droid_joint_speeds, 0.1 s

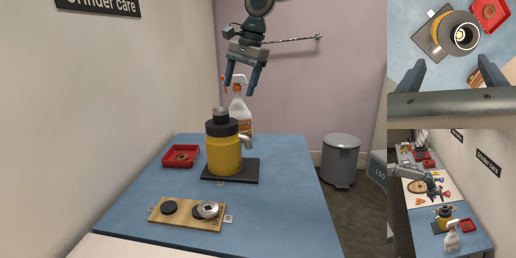R joints 24 11 4 101 -1 52 119, 540 -179 1181, 28 -10 -96, 62 -74 26, 79. Torso joints 568. Base. Camera 633 489 1320, 8 -93 -36, -99 -4 -12

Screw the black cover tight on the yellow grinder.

[0.00, 0.00, 0.00, 0.00, 0.00, 0.00, 0.00, 0.29, 0.000, 0.000, 0.000, 0.00]
